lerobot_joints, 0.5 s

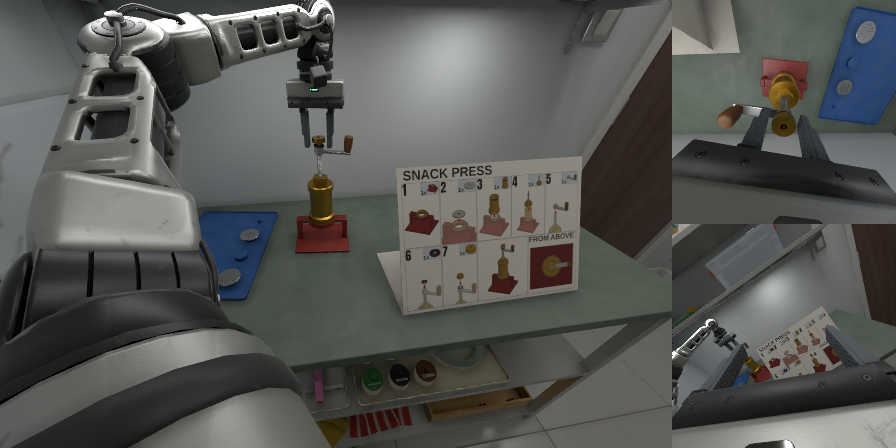R joints 55 45 -7 135 -106 68 40, 407 -124 1218, 68 73 -7, 68 -67 -31, 110. L joints -31 117 37 70 -69 100 -139, 421 513 1063, 0 0 -100, -70 72 0, 40. Torso joints 343. Base. Head 50 36. Camera 96 67 1232, 52 62 -59, 76 -64 0
{"right_j1.pos": 55.1, "right_j2.pos": 44.5, "right_j3.pos": -7.4, "right_j4.pos": 135.1, "right_j5.pos": -106.2, "right_j6.pos": 67.8, "right_j7.pos": 40.3, "right_grip.pos": 100, "left_j1.pos": -30.9, "left_j2.pos": 117.2, "left_j3.pos": 36.8, "left_j4.pos": 70.1, "left_j5.pos": -69.0, "left_j6.pos": 100.0, "left_j7.pos": -138.5, "left_grip.pos": 36, "t1.pos": 342.8, "forward.pos": 0.0, "left.pos": 0.0, "turn_left.pos": 0.0, "pan.pos": 49.9, "tilt.pos": 35.9}

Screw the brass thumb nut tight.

{"right_j1.pos": 55.1, "right_j2.pos": 44.5, "right_j3.pos": -7.4, "right_j4.pos": 135.1, "right_j5.pos": -106.2, "right_j6.pos": 67.8, "right_j7.pos": 40.3, "right_grip.pos": 100, "left_j1.pos": -28.2, "left_j2.pos": 119.2, "left_j3.pos": 30.9, "left_j4.pos": 70.1, "left_j5.pos": -65.9, "left_j6.pos": 97.8, "left_j7.pos": -92.1, "left_grip.pos": 36, "t1.pos": 342.8, "forward.pos": 0.0, "left.pos": 0.0, "turn_left.pos": 0.0, "pan.pos": 49.8, "tilt.pos": 35.9}
